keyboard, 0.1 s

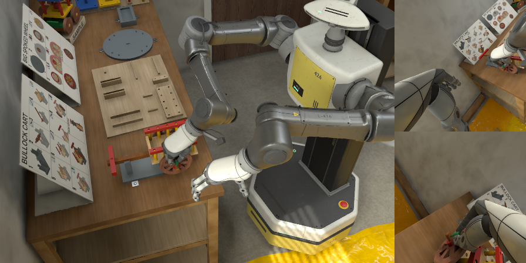R -105 1059 827, -13 97 21, -86 -1 -51, 1, tips 16 38 134, 18 61 136, 7 48 68, -11 47 61. L 33 881 590, 0 100 0, 100 0 -5, 104, tips 9 10 133, 25 -112 135, 7 -113 135, -11 -113 131. Base. Camera 1174, -3 74 67, 100 3 0

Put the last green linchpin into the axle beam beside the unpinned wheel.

R> f3 x1
